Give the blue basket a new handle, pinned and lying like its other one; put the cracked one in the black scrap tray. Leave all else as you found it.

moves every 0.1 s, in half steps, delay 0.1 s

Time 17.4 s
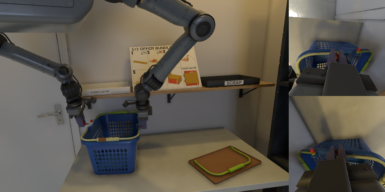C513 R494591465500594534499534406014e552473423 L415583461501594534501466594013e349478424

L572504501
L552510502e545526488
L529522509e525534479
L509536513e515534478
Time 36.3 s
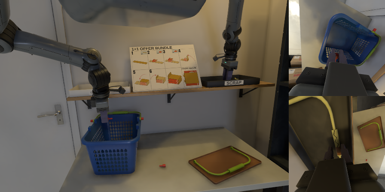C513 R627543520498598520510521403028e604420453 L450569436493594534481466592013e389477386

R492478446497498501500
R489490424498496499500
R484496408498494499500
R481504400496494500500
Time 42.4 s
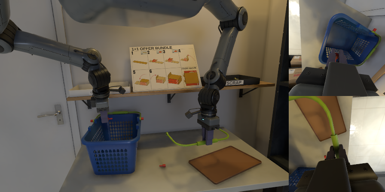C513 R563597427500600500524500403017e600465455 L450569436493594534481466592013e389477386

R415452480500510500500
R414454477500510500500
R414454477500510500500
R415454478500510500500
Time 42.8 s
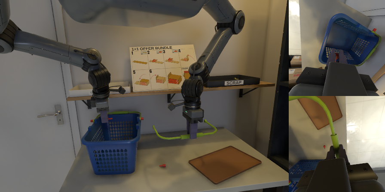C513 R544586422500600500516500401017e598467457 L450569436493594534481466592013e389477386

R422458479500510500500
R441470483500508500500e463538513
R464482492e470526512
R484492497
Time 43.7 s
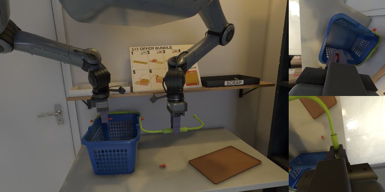C513 R528578417500600500510500400017e588477460 L450569436493594534481466592013e389477386

B513518493
R496500500 B521529489
B527538486
B532543484
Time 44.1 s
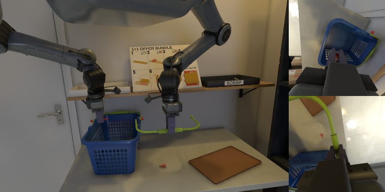C513 R520578417500600500508500400017e582477458 L443569437494594534483466592013e381477388

B533545484
B532544484
B527538486
B521529489
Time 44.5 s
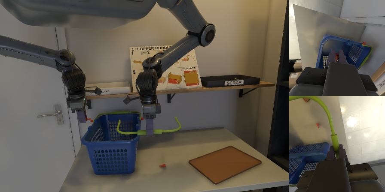C513 R498578415500600500503500400017e562477453 L422569439495594534487466593013e358477393

B513518493
hold
hold
hold
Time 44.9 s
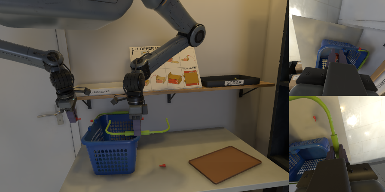C513 R488578415500600500500500400017e553477451 L413569440496594534489466593013e348477396

hold
hold
hold
R485502499 L490502513500502500500
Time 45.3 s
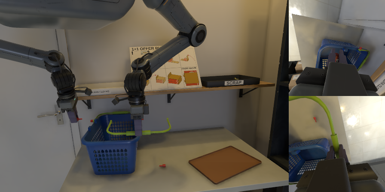C513 R489578415500600500500500400017e554477451 L414569440496594534489466593013e348477396

R463504498 L477506529500506500500
R433506497 L463514551500510500500
R411508496 L457524568500512500500
R400510493 L463536569500512500500
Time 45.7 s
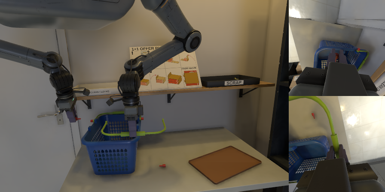C513 R481578414500600500500500400017e546485452 L409571447497594534493466594013e347475396

R401510495498502499500e378566511 L481550559501510498500
R418512501e389532525 L504564548501506498500
R434518513e410508531 L515570538
R457528526e452496522 L521558525
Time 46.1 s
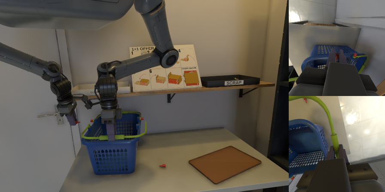C513 R460581413500600500499500400017e521499455 L404582460500594534500466594013e352477398

R471534537 L516540514
R487530538 L511520505
R497522530
R501512516
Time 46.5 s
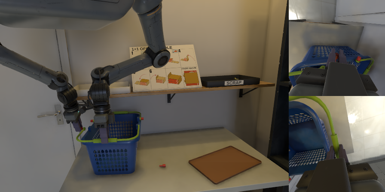C513 R453588420500600499499499400017e515498458 L407591464500594534500466594013e360482400

hold
hold
R500500500
hold
hold
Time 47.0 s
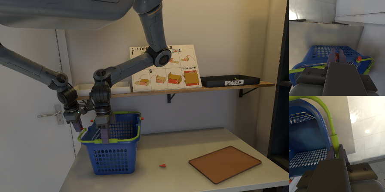C513 R453589422500600499499499400017e516498459 L407591464500594534500466594013e360482400

hold
hold
hold
R503500499
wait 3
R503504508
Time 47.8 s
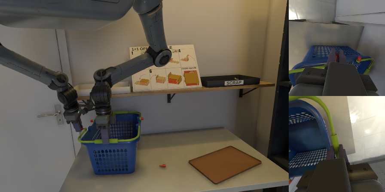C513 R453589422500600499499499400017e516498459 L407591464500594534500466594013e360482400

R505508513501500498500
R505508518
R500504518
R501502522
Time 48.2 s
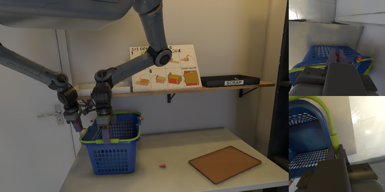C513 R454591425501600500499500400017e517497459 L407591464500594534500466594013e360482400

R500502524 L499500502
R500502520
R500500513 L500500500
R501500507
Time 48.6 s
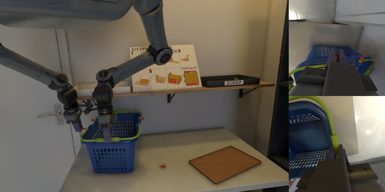C513 R454591429501600500500500400017e518495460 L407591464500594534500466594013e360482400

hold
hold
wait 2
R497500501 L497500507500504500500
R494500499 L495500515500508500500
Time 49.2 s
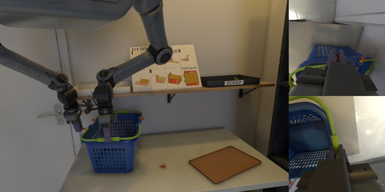C513 R454591430501600500500500400017e518495460 L407591464500594534500466594013e360482400

R491498500 L495500520500508500500
R491498500 L497500521500506500500
R494500504500502500500 L501500521
R495500506499504502500 L502500519
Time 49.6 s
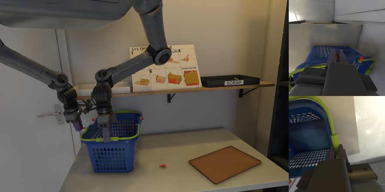C513 R453591430501600500499500400017e516496460 L406591467502594534505466594013e361481401

R493500510499504502500 L501500512
R494500513500504500500
R495502511500504500500
R496502509502504501500
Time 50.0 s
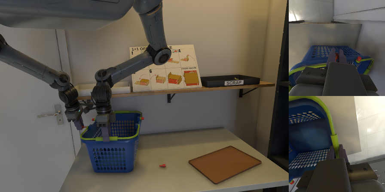C513 R451591432500600499495500400017e516495461 L407591471502594534505466594013e363481402

R497500505
hold
R499500502
hold
hold
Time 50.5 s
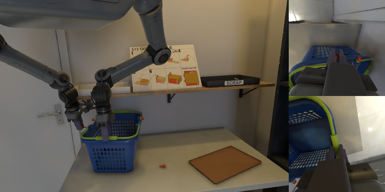C513 R451591433500600500494500400017e516495461 L407591470502594534505466594013e363481402

hold
L504500500500502500500
L508500502
L510500502
L509500500
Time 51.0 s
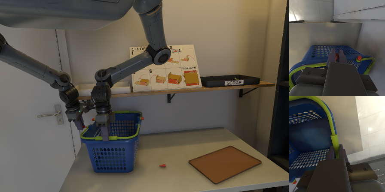C513 R451591434500600500493500400017e516495461 L408591471502594534506466594013e364481402

L510500498
L510500498
L510500498
R500500500500500500514 L507500499
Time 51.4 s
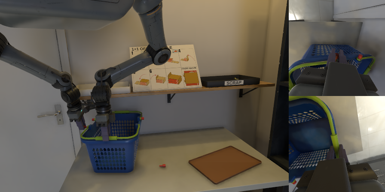C513 R451591433500600500494500400017e516495461 L410591471502594534506466594013e365482403

hold
hold
hold
L500500500
